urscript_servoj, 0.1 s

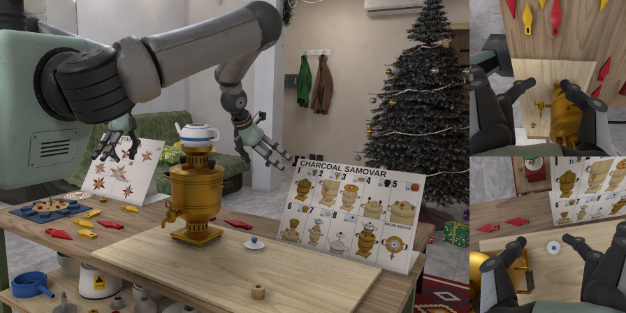R joints 116 28 -125 93 -55 -10 -110, 709 -189 286, 54 -6 -84, -9 -100 0, 60, tips 0 -46 145, 23 102 129, 0 32 147, -23 102 129. L joints 126 35 -130 107 -65 23 -27, 525 224 280, 0 -1 -100, 100 -5 0, 40, tips 0 30 145, 23 -100 131, 0 -28 146, -23 -100 131. Torso joints 788. Base. Camera -381 -818 536, 82 54 -19, 55 -83 1
servoj([2.0240, 0.4852, -2.1812, 1.6287, -0.9574, -0.1721, -1.9282]) # right
rq_move(134) # right
set_thumb([0.000, -0.046, 0.145]) # right
set_index([0.023, 0.102, 0.129]) # right
set_middle([0.000, 0.032, 0.147]) # right
set_ring([-0.023, 0.102, 0.129]) # right
servoj([2.1994, 0.6179, -2.2607, 1.8631, -1.1386, 0.3988, -0.4669]) # left
rq_move(175) # left
set_thumb([0.000, 0.030, 0.145]) # left
set_index([0.023, -0.100, 0.131]) # left
set_middle([0.000, -0.028, 0.146]) # left
set_ring([-0.023, -0.100, 0.131]) # left
set_torso([0.788])
set_base([0.000, 0.000, 0.0000])

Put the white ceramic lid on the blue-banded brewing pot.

servoj([1.9028, 0.6178, -2.1642, 1.6691, -0.8091, -0.3328, -2.1535]) # right
rq_move(158) # right
set_thumb([0.000, -0.037, 0.145]) # right
set_index([0.023, 0.103, 0.130]) # right
set_middle([0.000, 0.027, 0.147]) # right
set_ring([-0.023, 0.103, 0.129]) # right
servoj([2.1982, 0.6187, -2.2613, 1.8642, -1.1378, 0.3966, -0.4667]) # left
rq_move(176) # left
set_thumb([0.000, 0.029, 0.145]) # left
set_index([0.023, -0.103, 0.129]) # left
set_middle([0.000, -0.027, 0.146]) # left
set_ring([-0.023, -0.103, 0.129]) # left
set_torso([0.789])
set_base([0.000, 0.000, -0.0004])
